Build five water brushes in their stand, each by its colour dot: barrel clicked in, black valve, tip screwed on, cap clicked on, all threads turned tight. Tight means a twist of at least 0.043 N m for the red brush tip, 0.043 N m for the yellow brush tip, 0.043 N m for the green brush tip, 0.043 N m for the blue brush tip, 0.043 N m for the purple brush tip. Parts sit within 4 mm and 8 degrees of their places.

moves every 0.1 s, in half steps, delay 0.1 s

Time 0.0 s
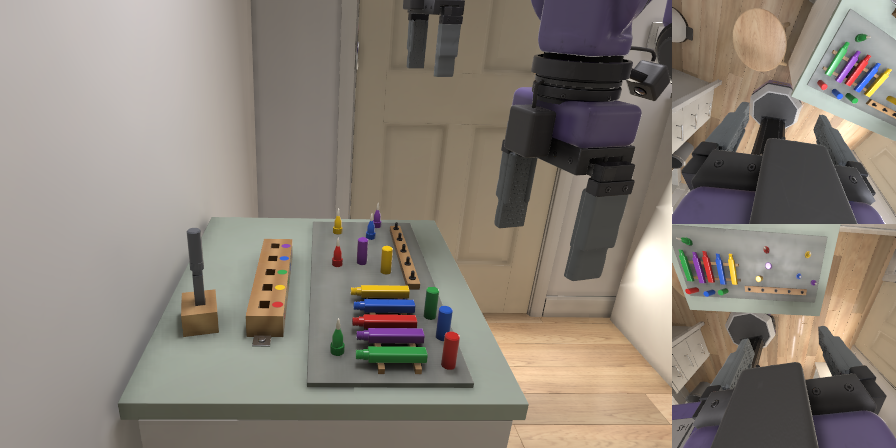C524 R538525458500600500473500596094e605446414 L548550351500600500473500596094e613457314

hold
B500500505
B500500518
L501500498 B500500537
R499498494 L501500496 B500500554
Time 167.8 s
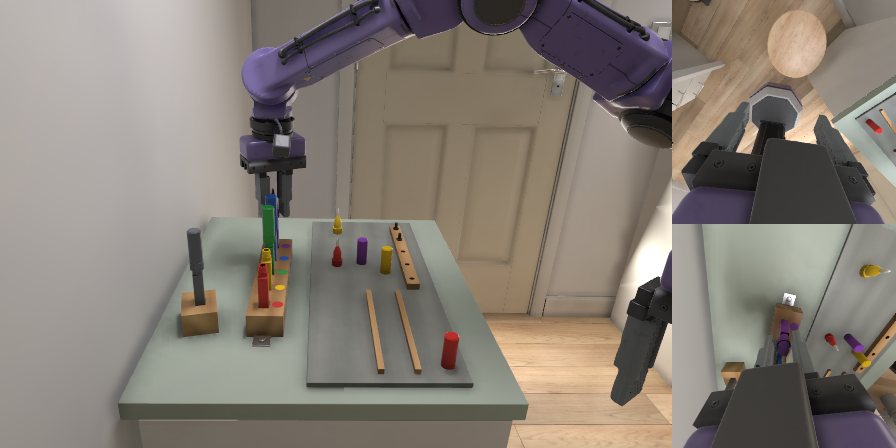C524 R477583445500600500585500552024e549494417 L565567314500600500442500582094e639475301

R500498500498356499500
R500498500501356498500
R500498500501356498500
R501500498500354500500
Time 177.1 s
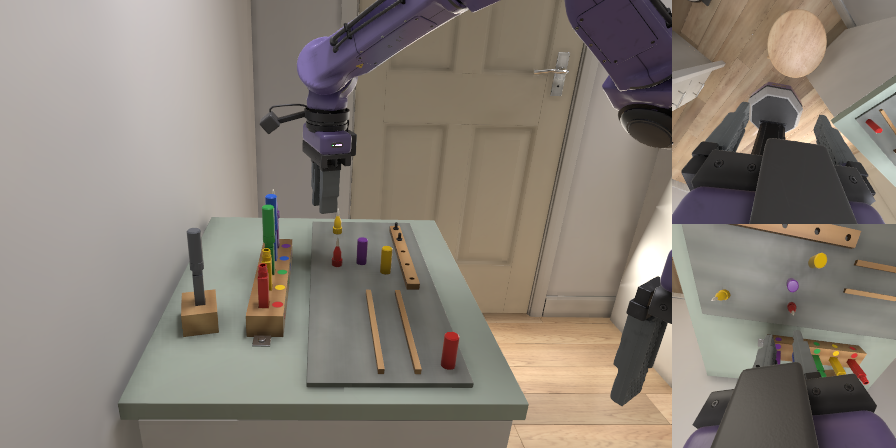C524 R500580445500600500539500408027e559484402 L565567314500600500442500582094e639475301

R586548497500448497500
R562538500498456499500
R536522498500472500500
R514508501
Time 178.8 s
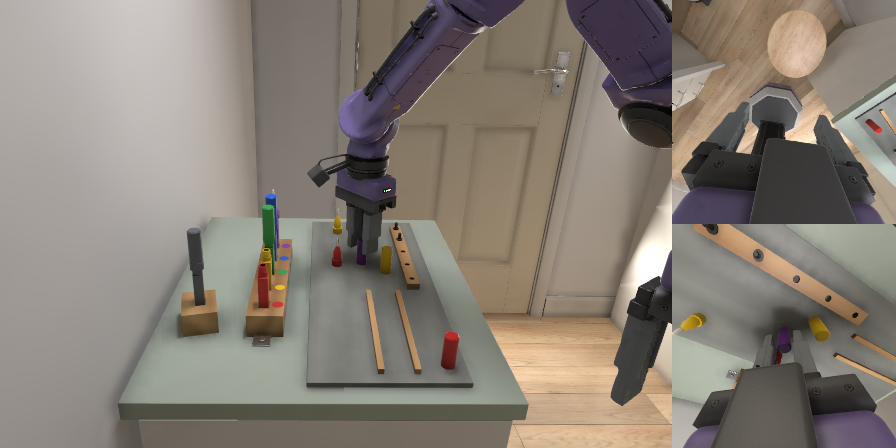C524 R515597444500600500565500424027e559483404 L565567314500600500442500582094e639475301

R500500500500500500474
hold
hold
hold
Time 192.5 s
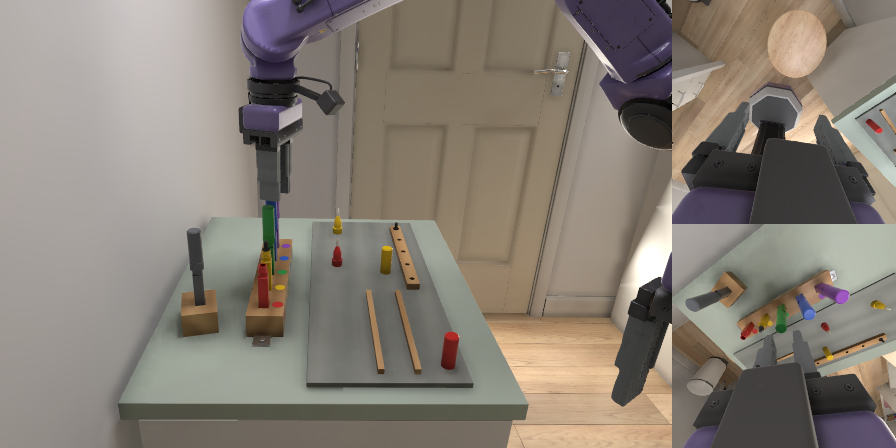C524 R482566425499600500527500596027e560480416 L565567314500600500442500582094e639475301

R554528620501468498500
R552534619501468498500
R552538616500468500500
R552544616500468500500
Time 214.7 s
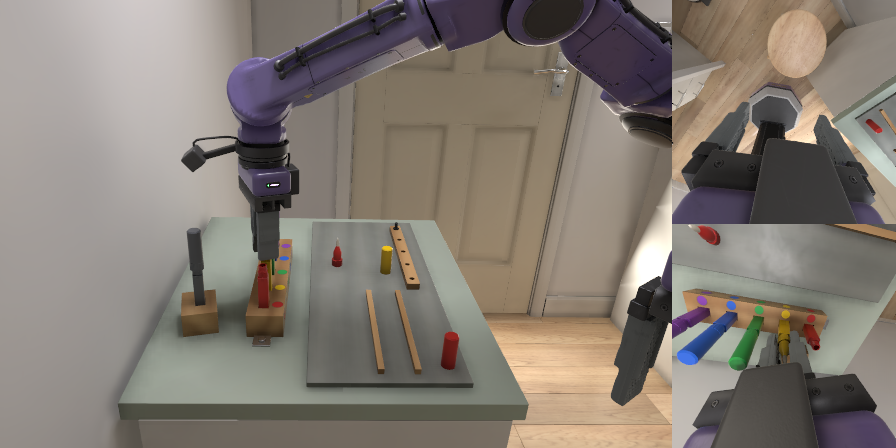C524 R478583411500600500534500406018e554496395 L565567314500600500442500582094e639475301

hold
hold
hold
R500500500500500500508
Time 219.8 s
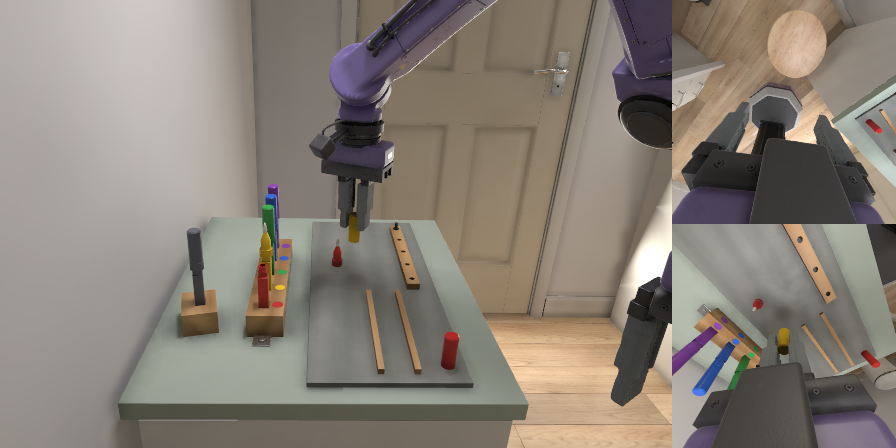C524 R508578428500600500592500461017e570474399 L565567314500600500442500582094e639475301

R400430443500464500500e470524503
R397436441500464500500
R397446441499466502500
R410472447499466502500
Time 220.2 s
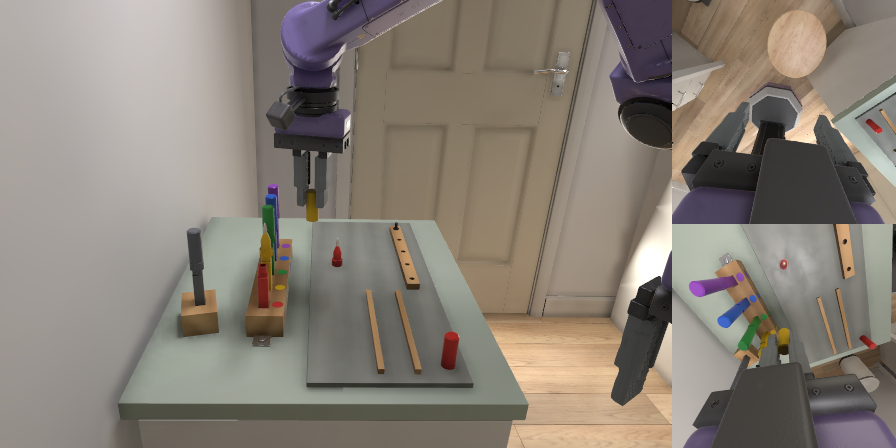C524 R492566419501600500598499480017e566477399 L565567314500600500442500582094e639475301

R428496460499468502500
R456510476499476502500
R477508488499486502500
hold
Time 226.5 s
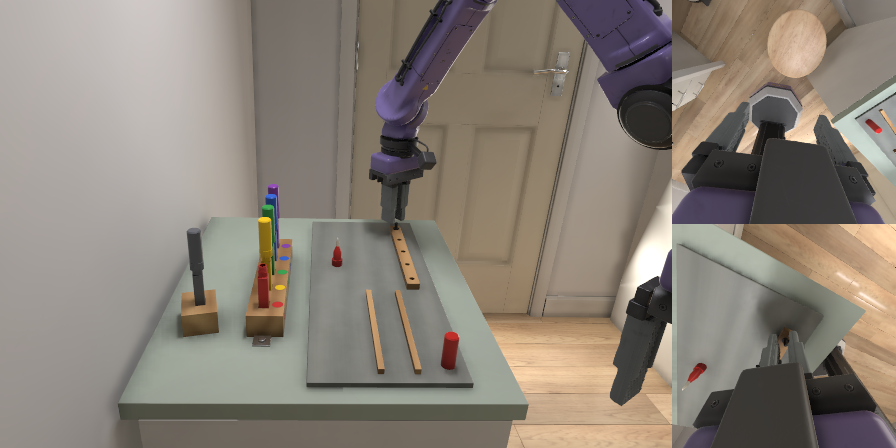C524 R531597477500600500579500561016e566476439 L565567314500600500442500582094e639475301

hold
hold
R500500500500500500484
hold
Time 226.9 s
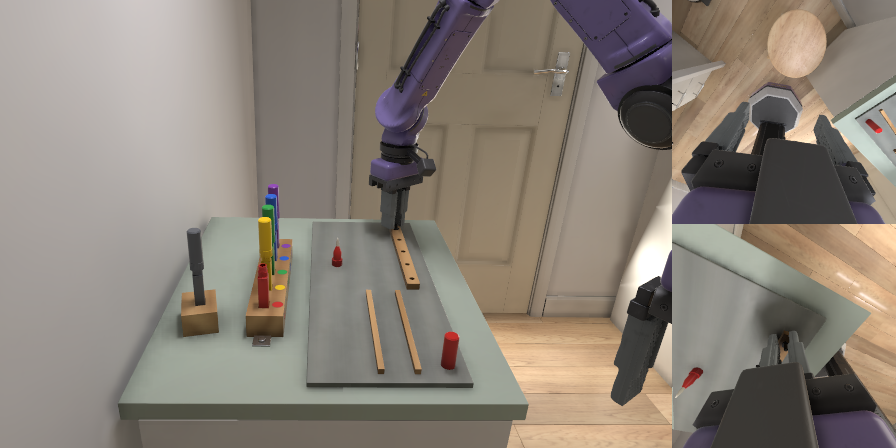C524 R531600477500600500579500561016e565477440 L565567314500600500442500582094e639475301

R502500501
hold
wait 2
R500472500
R500442497
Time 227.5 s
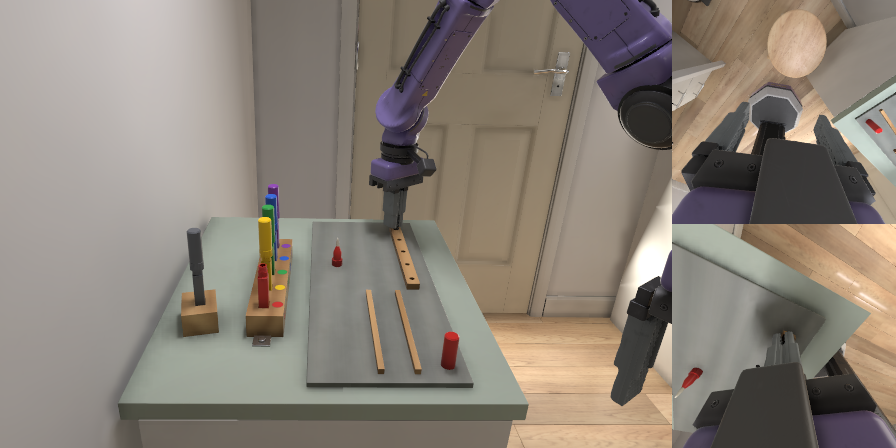C524 R531600477500600500579500561005e565477440 L565567314500600500442500582094e639475301

R498404496500498500500
R495384489500494500500e539454435
R481378472500488500500e538458424
R466386451498482499500
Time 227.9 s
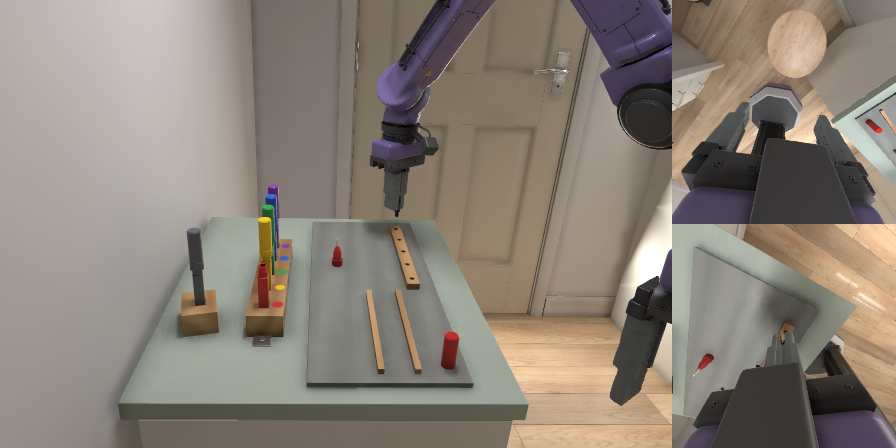C524 R531588476499600500578500562005e570471435 L565567314500600500442500582094e639475301

R448400428500480497500
R439416414498478499500
R431430404500478500500
R429444397500478500500
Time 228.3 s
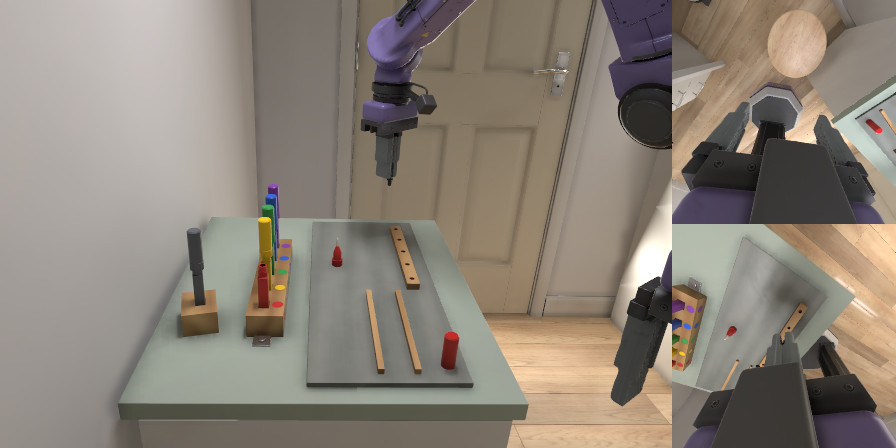C524 R524571467500600500572500570005e575466422 L565567314500600500442500582094e639475301

R424454394500478500500
R422462390498478499500
R420470388497478500500
R420478388497478500500
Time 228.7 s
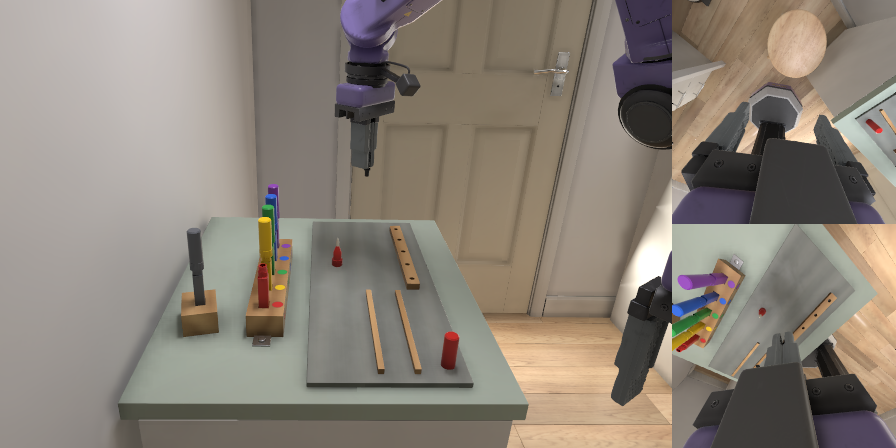C524 R512562450500600501563499578005e576466415 L565567314500600500442500582094e639475301

R421484387499478502500e472526463
R420492386499478502500e465532463
R420500386500478500500e460538466
R420508386500478500500e454542479
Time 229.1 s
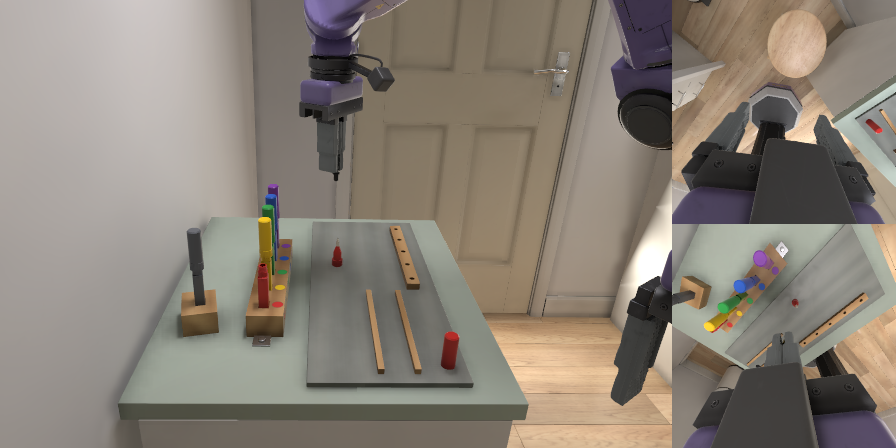C524 R499559432500600500552500585005e572470409 L565567314500600500442500582094e639475301

R420520388500478500500e450548481
R422532392499478502500e446558479
R428552399499478502500e443568474
R437568410499478502500
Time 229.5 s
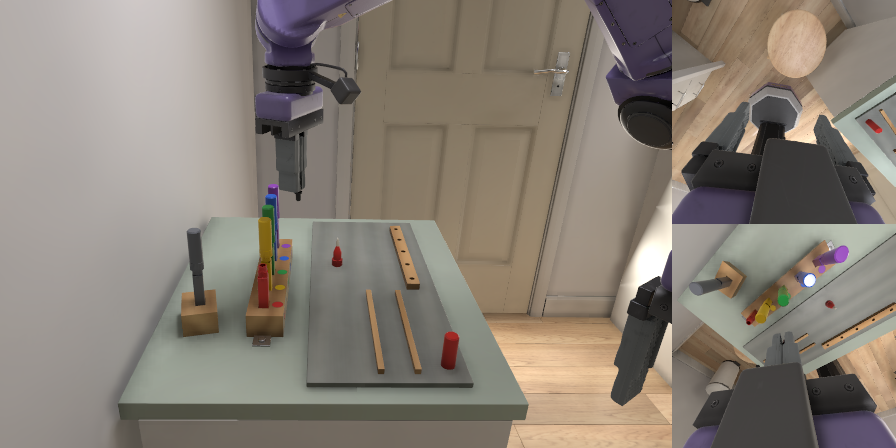C524 R486561414501600501541499591005e564478405 L565567314500600500442500582094e639475301

R452580433499478502500
R469580458499480502500
R484558481499486502500
R495532494499492502500
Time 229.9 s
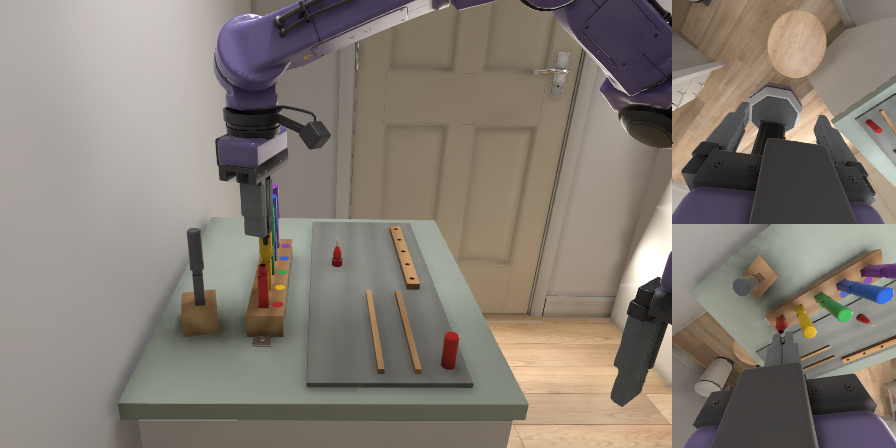C524 R477573401501600501530499595005e555489401 L565568314500600500442500582094e639475301

hold
hold
hold
hold
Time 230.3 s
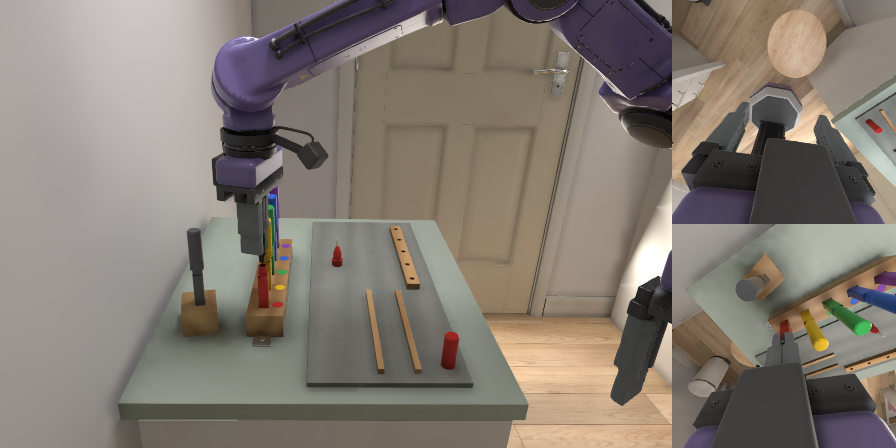C524 R476577400500600500526500596005e554491401 L565567314500600500442500582094e639475301

R500504500
R502508501
R502512501
R502516501
R500518500
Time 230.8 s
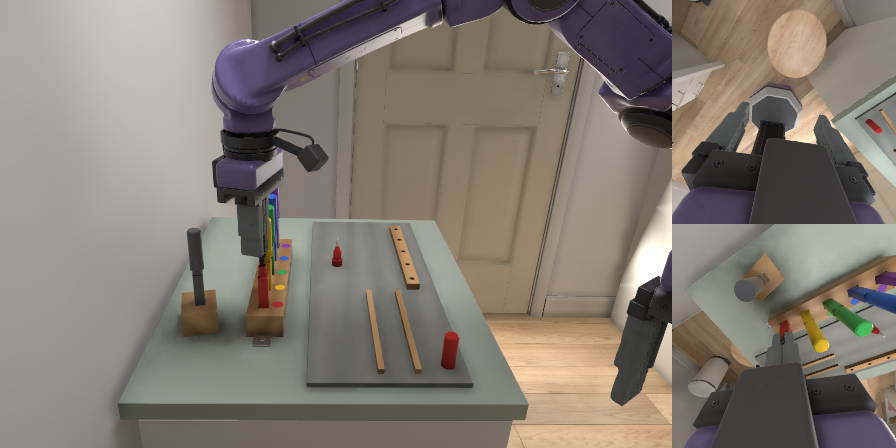C524 R476578400500600500526500596005e554491401 L565567314500600500442500582094e639475301

R500520500
hold
hold
hold
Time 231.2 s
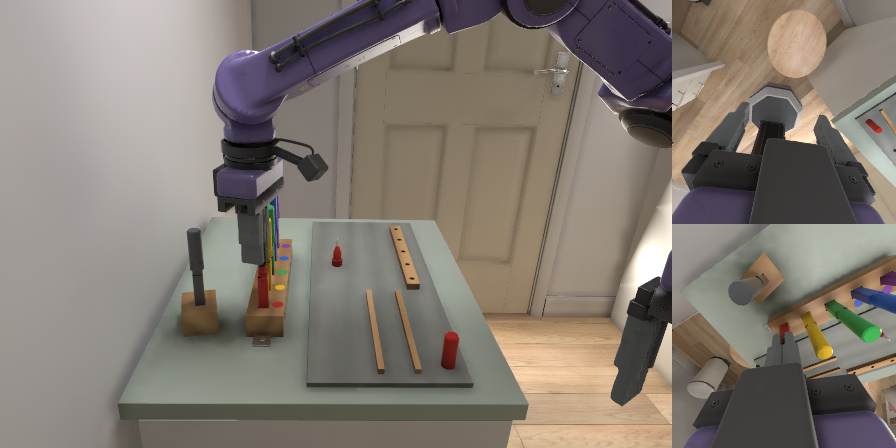C524 R476581400500600500527500596005e553493401 L565567314500600500442500582094e639475301

hold
R500502500500500500511
hold
hold
hold
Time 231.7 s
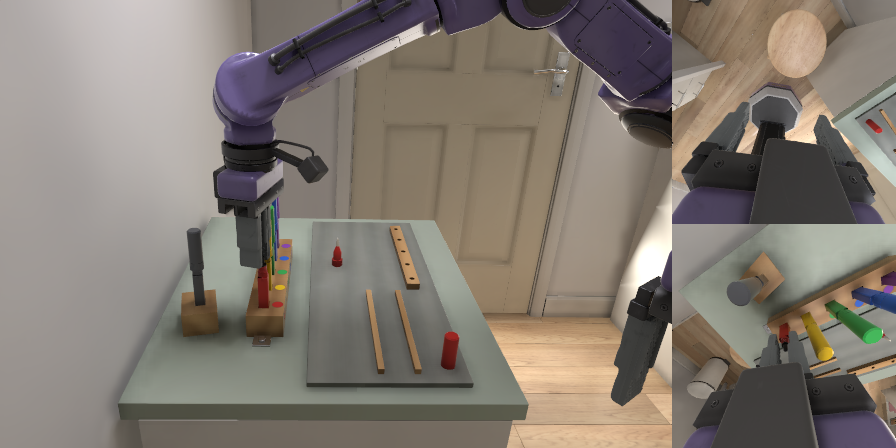C524 R476581400500600500527500596016e553493401 L565567314500600500442500582094e639475301

R500484500
R500456500500498500500
R506424509500492500500
R516402522500480500500
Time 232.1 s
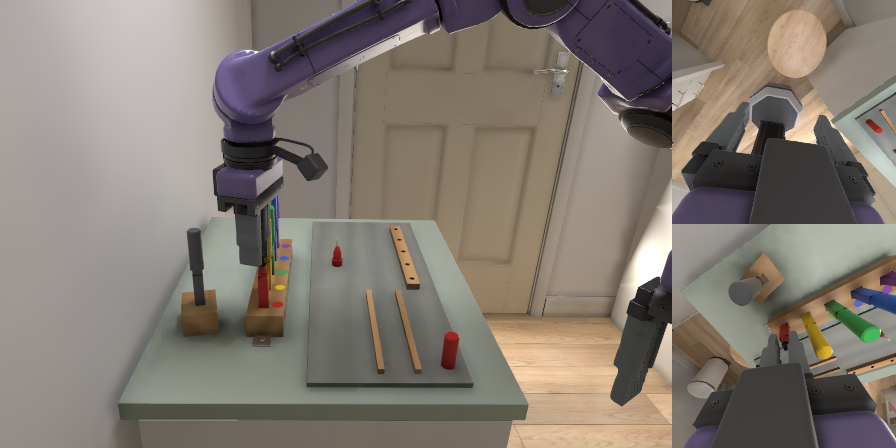C524 R476579400500600500526500596016e554492401 L565567314500600500442500582094e639475301

R534410549500470500510
R553444577500464500500e546432535
R566490599500464500500
R572528609501462498500
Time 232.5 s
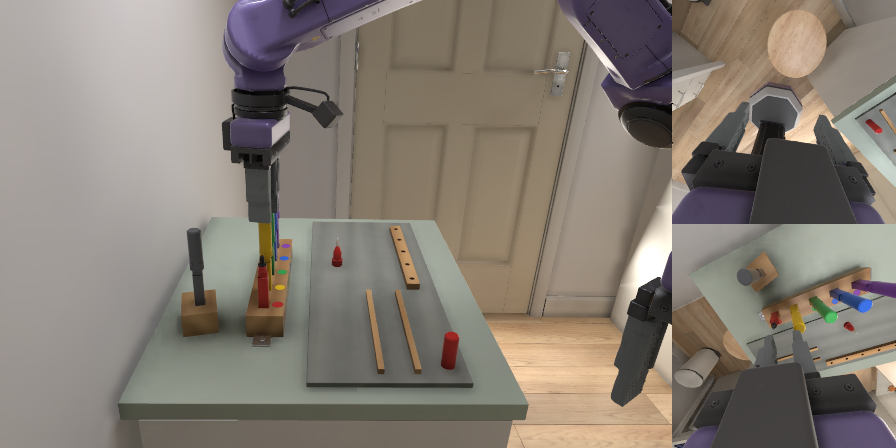C524 R480565406500600500513500599026e559482405 L565567314500600500442500582094e639475301

R571552607501462498500
R569566603501462498500
R566574599500462500500
R566580597500462500500
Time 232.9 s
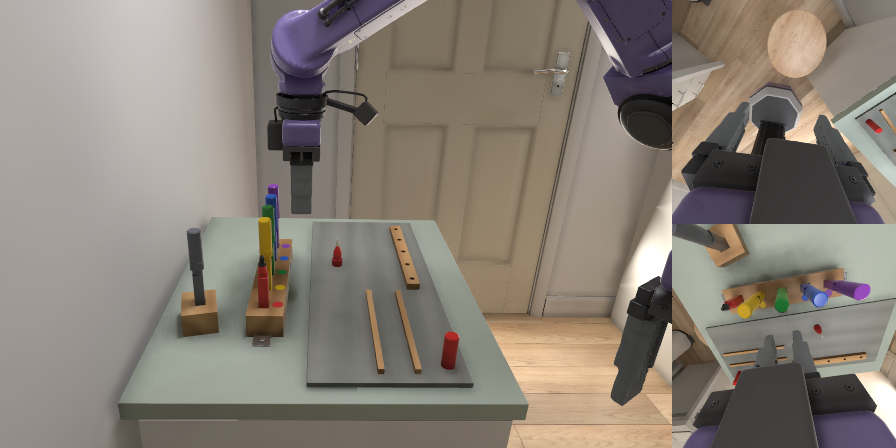C524 R491571424500600500492500600026e564475413 L565567314500600500442500582094e639475301

R560580588500462500500
R550572575501462498500
R536556553501468498500
R521532530
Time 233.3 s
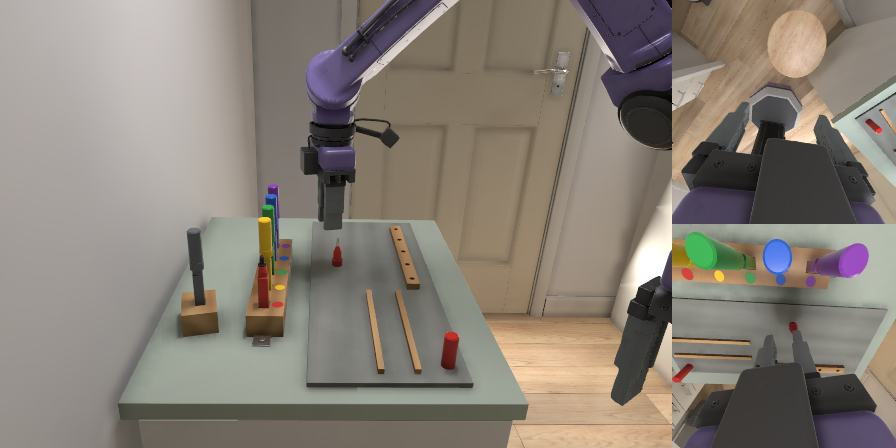C524 R502584438500600500471500596026e564475424 L565567314500600500442500582094e639475301

hold
R503502502502498501500
hold
hold
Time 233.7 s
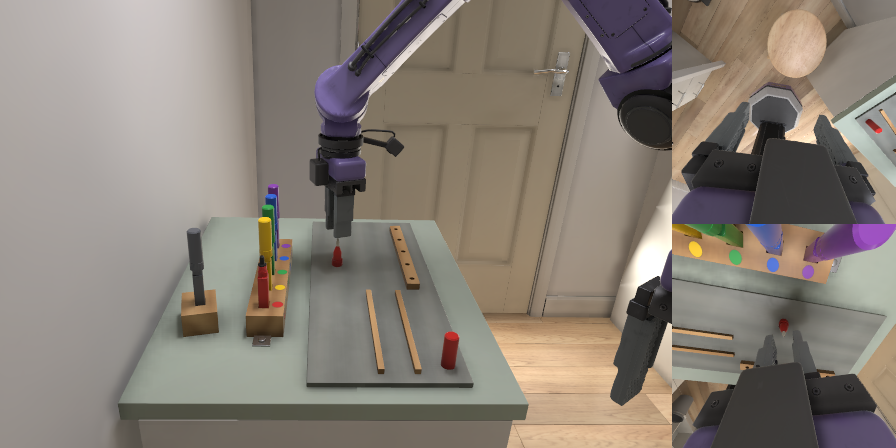C524 R504588442500600500463500593026e563476427 L565567314500600500442500582094e639475301

hold
R498530499
R498558499
R498576499
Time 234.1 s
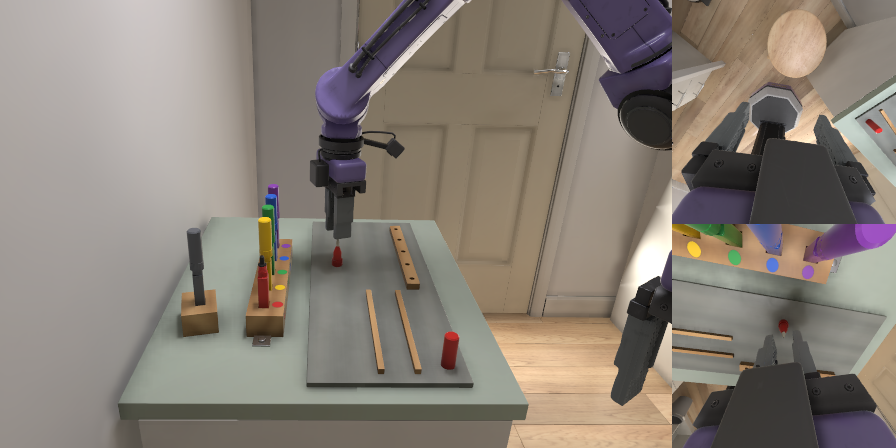C524 R504590442500600500463500593026e563476427 L565567314500600500442500582094e639475301

R497572500
R497554500
R500536500
hold
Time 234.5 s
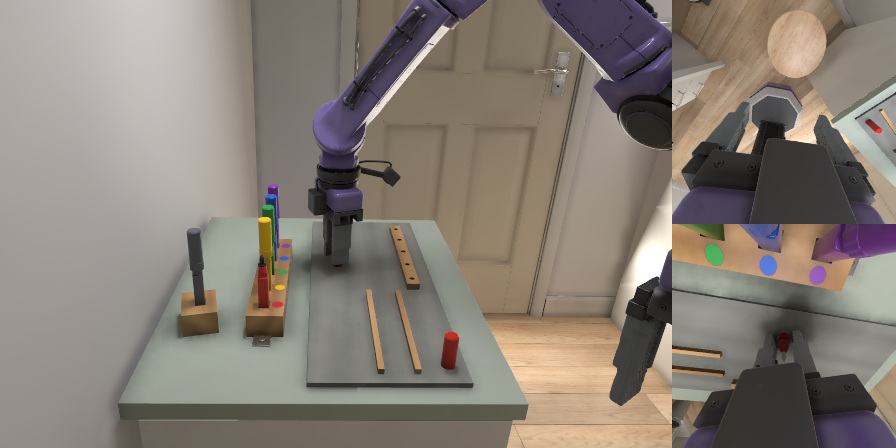C524 R504601442500600500463500593026e557482428 L565567314500600500442500582094e639475301

hold
hold
R500500500500500500474
hold
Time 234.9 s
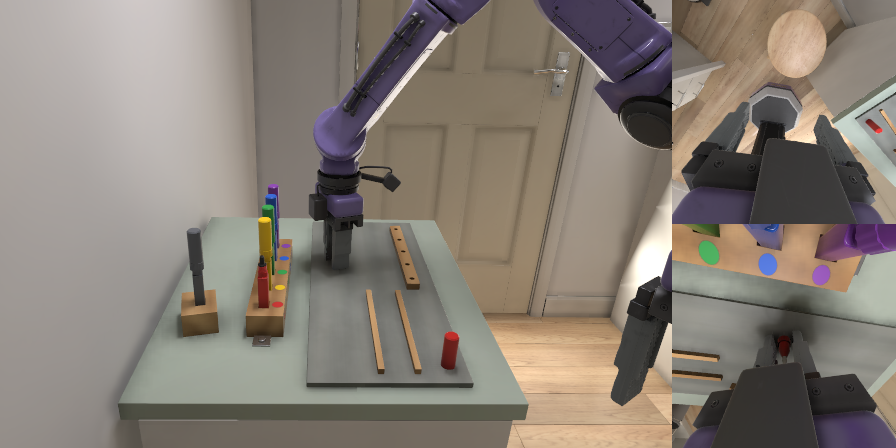C524 R504603442500600500463500593026e556484428 L565567314500600500442500582094e639475301

hold
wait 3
R501472498500496500500
R498444496500490500500
R493408485500482500500
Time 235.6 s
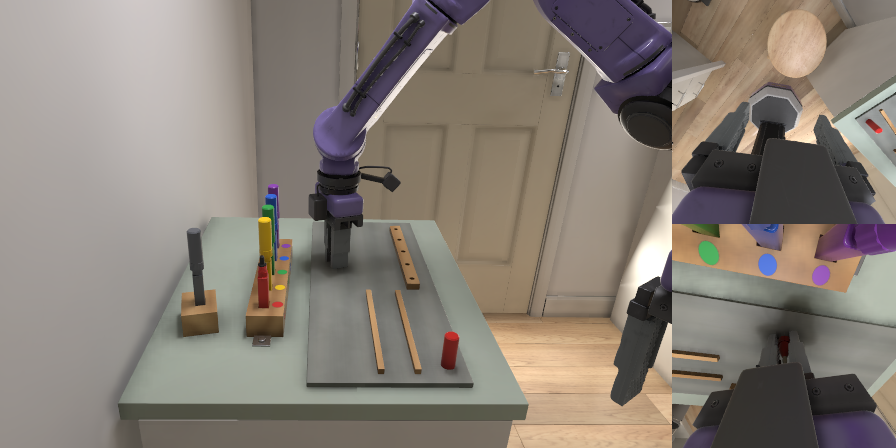C524 R504603442500600500463500593017e556483428 L565567314500600500442500582094e639475301

R487388473498474499500e546450484
R474380457500470500500e544454477
R465382443500470500500
R456392427500470500500
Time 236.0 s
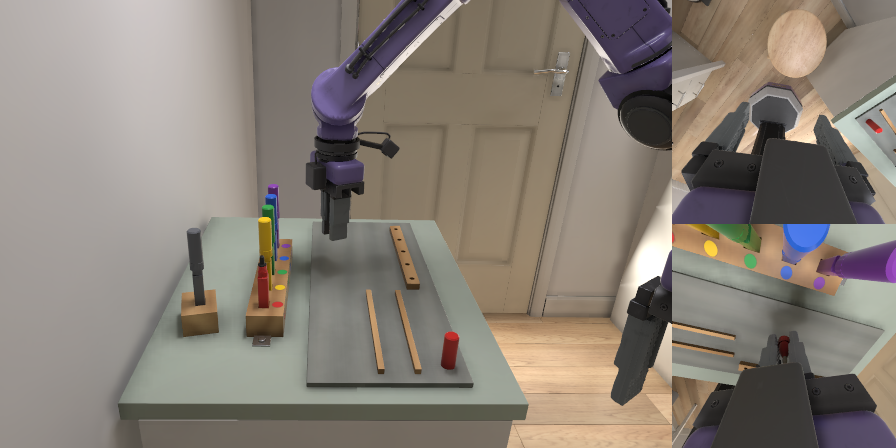C524 R502589439500600500453500589017e564476426 L565567314500600500442500582094e639475301

R451402418500470500500
R444416406498468499500
R440430398500468500500
R436450390500470500500
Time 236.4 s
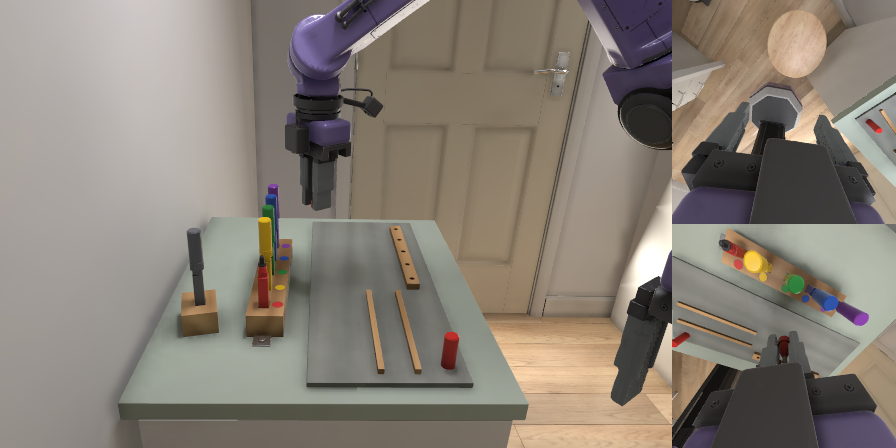C524 R494570426500600500437500578017e567472422 L565567314500600500442500582094e639475301

R434474386500470500500
R437512393500470500500
R443546405500470500500
R460572432497470500500
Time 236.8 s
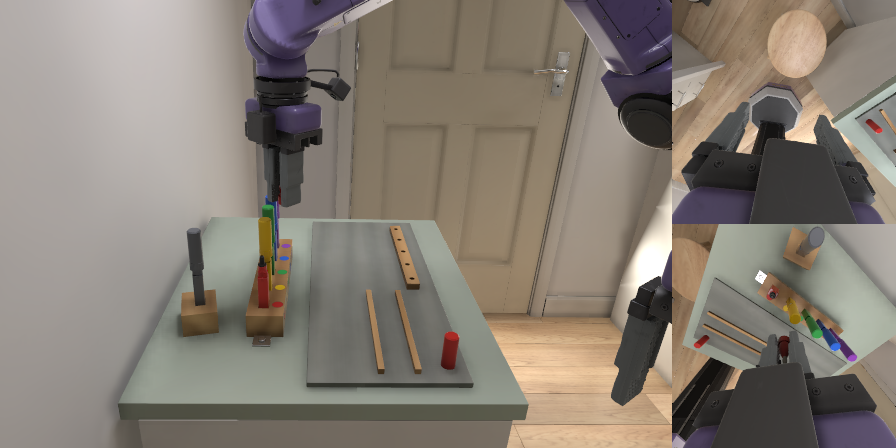C524 R485563411500600501426500567017e561478415 L565567314500600500442500582094e639475301

R475580460497470500500
R490560483
R498534496499488502500
hold
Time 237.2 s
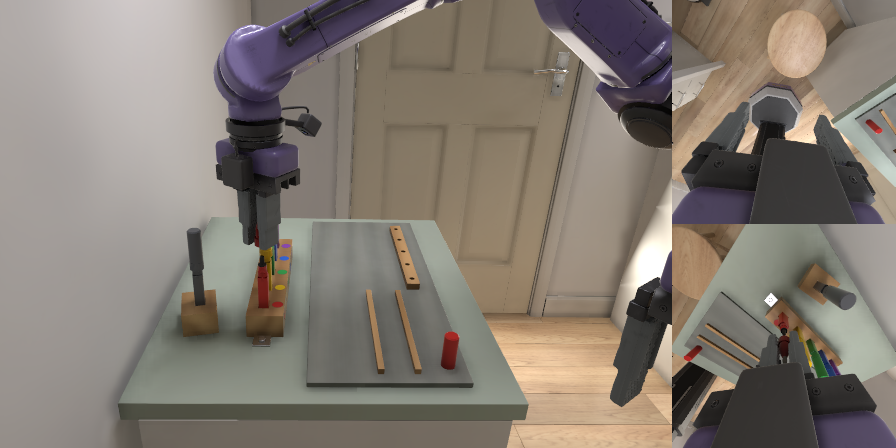C524 R478575399501600500415501553017e554487412 L565568314500600500442500582094e639475301

hold
hold
hold
R499506502501500508500
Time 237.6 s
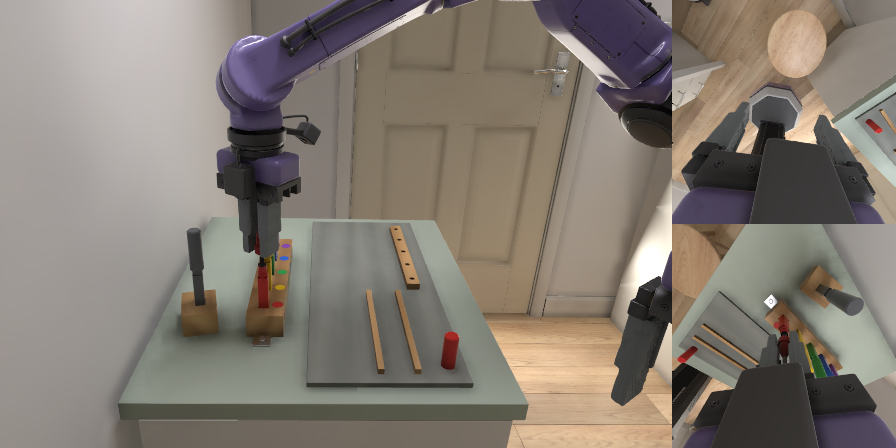C524 R478576399500600500414500551017e554487412 L565567314500600500442500582094e639475301

R502512501500500517500
R502518501
R503522500
R502522501
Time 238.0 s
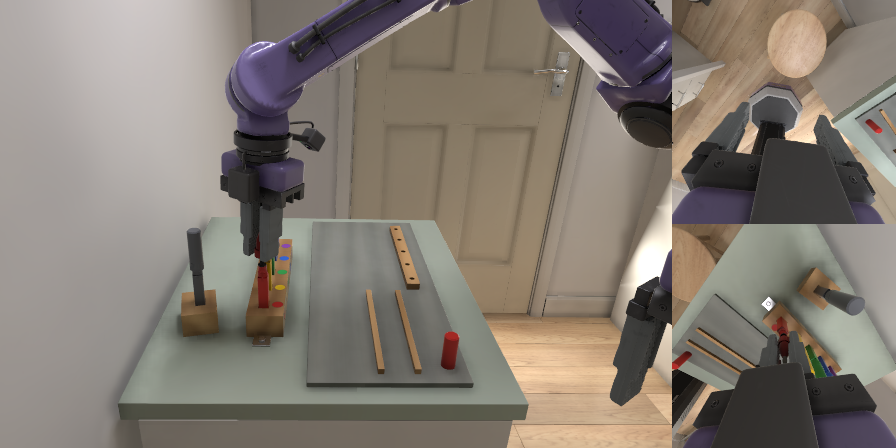C524 R478578399494600500414495551017e556485412 L565567314500600500442500582094e639475301

R500520500502492501500
R500512500504454501500
R503504500507410500500
R503502500510374500500e494502540
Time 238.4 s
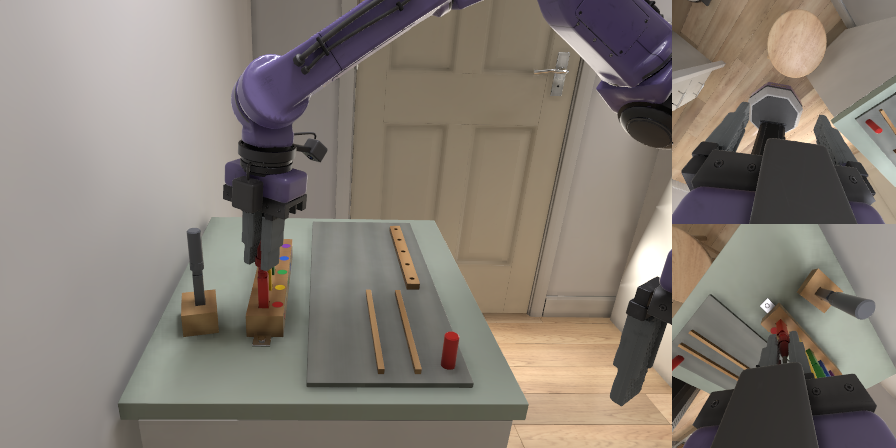C524 R478581399492600500412493546017e555486412 L565567314500600500442500582094e639475301

R502504501510358500500
R499502502510354500500
R500500500510354500500
R500498500512354501500
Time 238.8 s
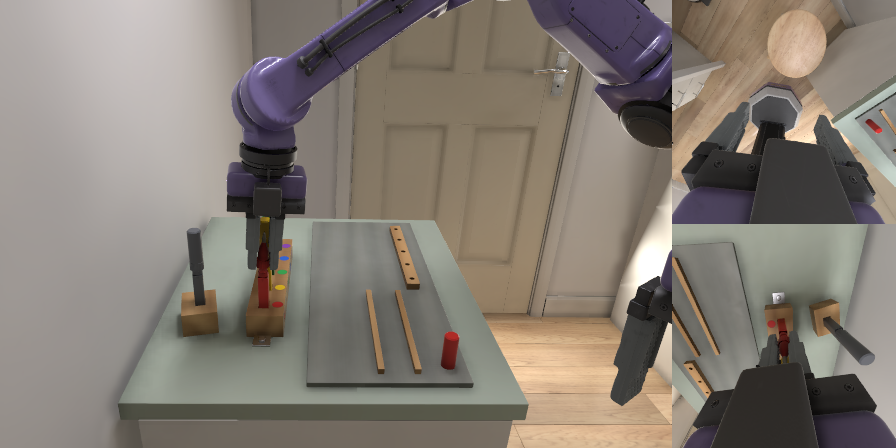C524 R479582399493600500401493485017e554486419 L565567314500600500442500582094e639475301

R500500500512354501500
R502500501512352501500
R500500500510352500500
R500500500510352500500
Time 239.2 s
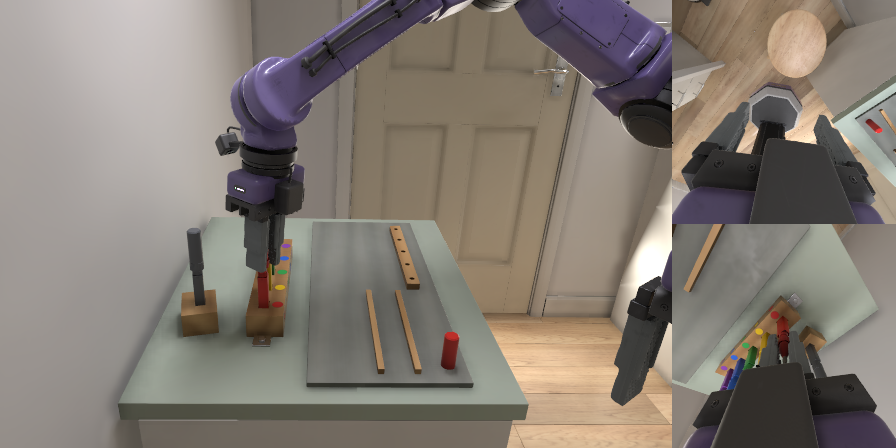C524 R479582399492600500444496417017e552489427 L565567314500600500442500582094e639475301

R499500502510354500500
R499500502512354501500
R500500500510360500500e491538547
R500504500506398492500
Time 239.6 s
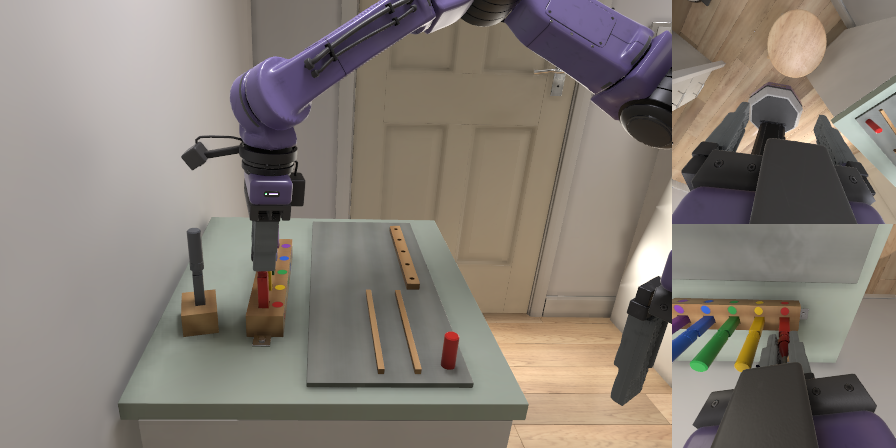C524 R479582400493600500523502403017e551493435 L565567314500600500442500582094e639475301

R500506500502450484500
R499506502499526484500
R498504499499586492500
R498502499500626497500
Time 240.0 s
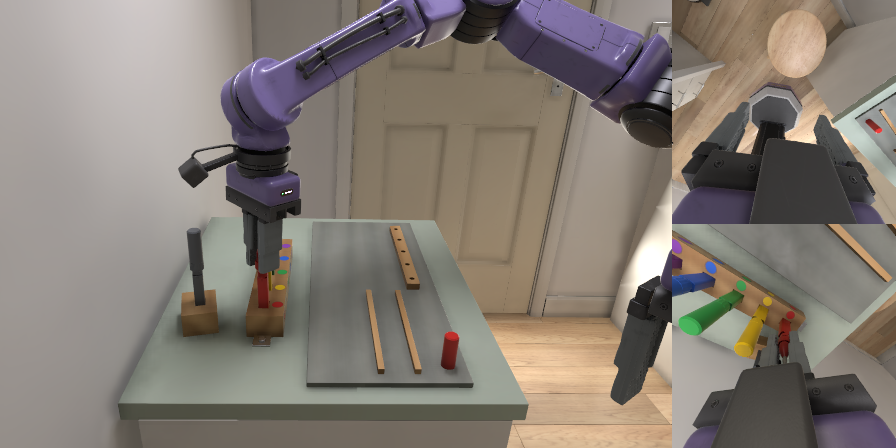C524 R479582400497600500569502428017e549499437 L565567314500600500442500582094e639475301

R500502500500640500500
R500502500500644500500
R498502499500644500500
R498502499500646500500
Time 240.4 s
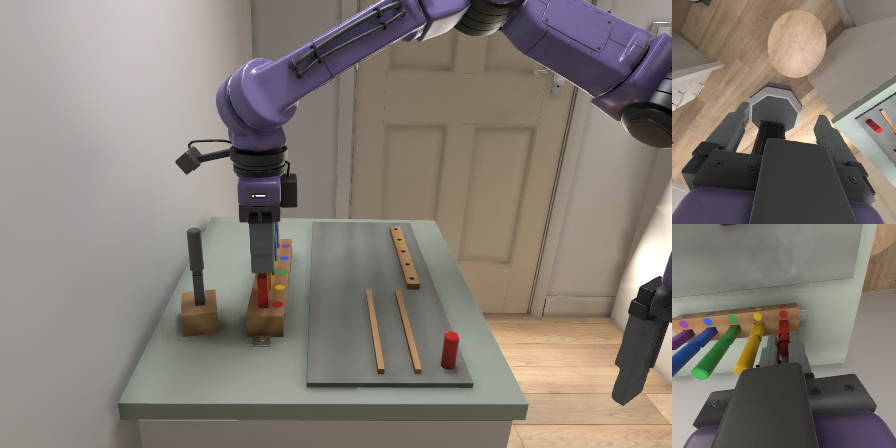C524 R479583400500600500501500400017e549495432 L565567314500600500442500582094e639475301

R498502499502646501500
R498502499502646501500
R498502499500644500500
R497502500500644500500
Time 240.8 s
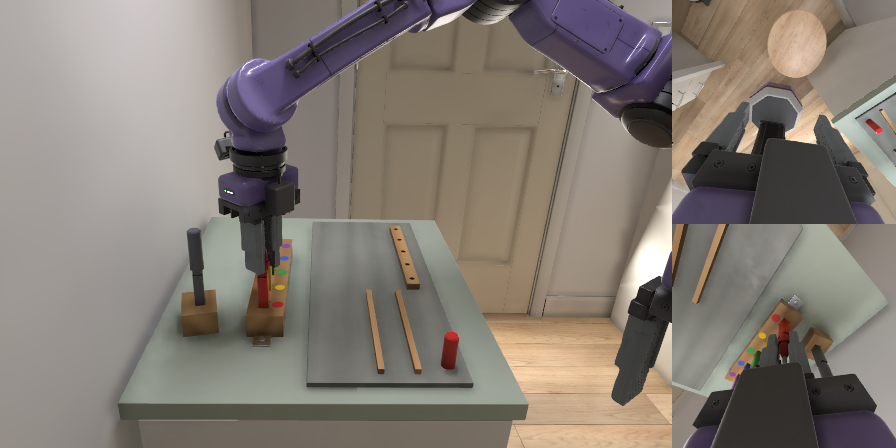C524 R479583399500600500428500431017e550492424 L565567314500600500442500582094e639475301

R497502500500644500500
R497502500502646501500
R497502500502646501500
R497502500502646501500
